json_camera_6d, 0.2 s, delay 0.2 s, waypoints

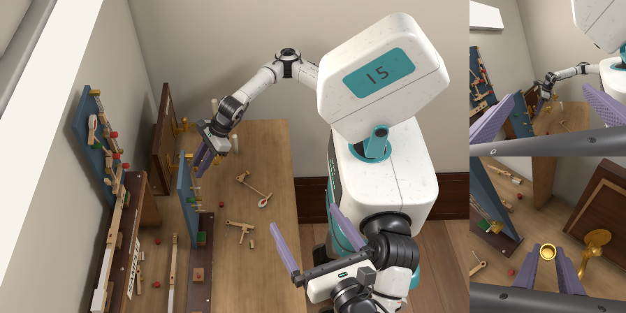R -126 46 1461, -44 74 50, -45 -67 59, 28. L 148 134 931, -34 -66 67, 94 -27 21, 128. Base. Camera 1275, -6 -64 -77
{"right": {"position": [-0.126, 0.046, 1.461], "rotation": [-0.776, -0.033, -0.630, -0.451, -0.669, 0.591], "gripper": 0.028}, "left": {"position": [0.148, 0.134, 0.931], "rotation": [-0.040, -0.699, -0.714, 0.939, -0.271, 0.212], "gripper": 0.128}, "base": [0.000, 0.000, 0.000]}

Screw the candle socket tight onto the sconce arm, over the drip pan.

{"right": {"position": [-0.082, -0.019, 1.473], "rotation": [-0.864, -0.253, -0.436, -0.100, -0.763, 0.639], "gripper": 0.000}, "left": {"position": [0.148, 0.134, 0.931], "rotation": [-0.040, -0.699, -0.714, 0.938, -0.273, 0.215], "gripper": 0.128}, "base": [0.000, 0.000, 0.000]}
